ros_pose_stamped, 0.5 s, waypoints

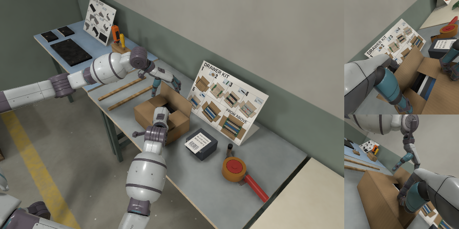R 843 -130 124, 37 33 -87, 66 56 50, 0, tips 18 53 148, 29 61 153, 4 60 153. L 957 -11 174, 2 -1 -100, -86 51 -3, 113, tips 21 8 153, 29 -125 154, 5 -124 154. Base. Camera 361 -809 1009, 44 55 -71, 78 -63 0
right_pose: {position: {x: 0.8427, y: -0.1295, z: 0.1238}, orientation: {x: 0.402, y: 0.878, z: 0.237, w: 0.105}}
right_gripper: {position: 0.0000}
right_thumb: {thumb_x: 0.0180, thumb_y: 0.0534, thumb_z: 0.1476}
right_index: {index_x: 0.0290, index_y: 0.0605, index_z: 0.1533}
right_middle: {middle_x: 0.0045, middle_y: 0.0602, middle_z: 0.1528}
left_pose: {position: {x: 0.9571, y: -0.0114, z: 0.1742}, orientation: {x: -0.492, y: 0.870, z: -0.011, w: 0.008}}
left_gripper: {position: 0.1126}
left_thumb: {thumb_x: 0.0210, thumb_y: 0.0084, thumb_z: 0.1532}
left_index: {index_x: 0.0290, index_y: -0.1253, index_z: 0.1541}
left_middle: {middle_x: 0.0054, middle_y: -0.1239, middle_z: 0.1543}
base: {forward: 0.0000, left: 0.0000, turn_left: 0.000}

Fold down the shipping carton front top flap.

right_pose: {position: {x: 0.8423, y: -0.1292, z: 0.1222}, orientation: {x: 0.403, y: 0.878, z: 0.236, w: 0.104}}
right_thumb: {thumb_x: 0.0249, thumb_y: 0.0723, thumb_z: 0.1401}
right_index: {index_x: 0.0287, index_y: 0.0408, index_z: 0.1431}
right_middle: {middle_x: 0.0065, middle_y: 0.0522, middle_z: 0.1477}
left_pose: {position: {x: 0.8952, y: -0.0158, z: 0.1629}, orientation: {x: -0.419, y: 0.908, z: -0.008, w: 0.005}}
left_gripper: {position: 0.1098}
left_thumb: {thumb_x: 0.0210, thumb_y: 0.0078, thumb_z: 0.1530}
left_index: {index_x: 0.0304, index_y: -0.1205, index_z: 0.1556}
left_middle: {middle_x: 0.0053, middle_y: -0.1240, middle_z: 0.1542}
base: {forward: 0.0001, left: 0.0000, turn_left: 0.000}
